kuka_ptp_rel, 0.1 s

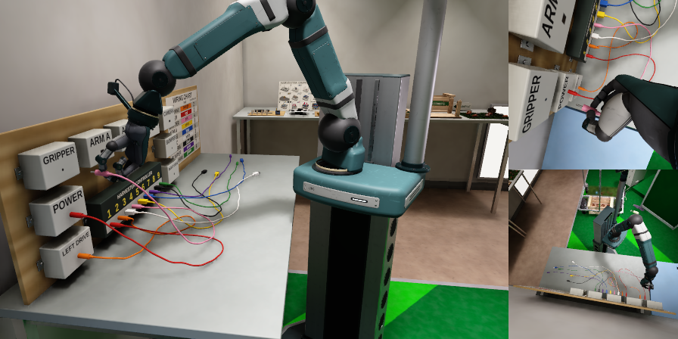R joints 30 20 102 33 148, 586 -296 256, 86 -12 -50, -52 -20 -83, 1, tips 19 34 106, 18 56 109, 6 44 66. Torso joints 635. Base. Camera 943 378 491, -76 -58 -31, -60 80 -1

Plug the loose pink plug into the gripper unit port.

PTP_REL {A1 0.43, A2 1.68, A3 -2.70, A4 1.28, A5 -0.20}
GRIP(0.0)
